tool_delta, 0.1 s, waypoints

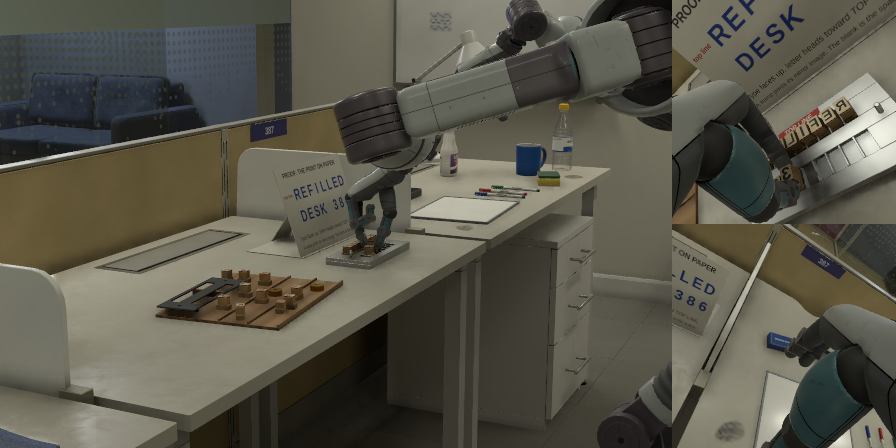R 331 267 2579, 0 100 0, -81 0 59, 119, tips 21 -14 152, 30 130 154, 6 130 155. L 74 510 2280, 1 98 -19, 93 -8 -36, 3, tips 22 -41 152, 24 -73 155, 9 -55 78. Base. Camera 555, 0 20 98, 100 0 0

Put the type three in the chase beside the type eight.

R500500500i500500500 L501499502505509500497t502488496i502513495m500500500 B500501500
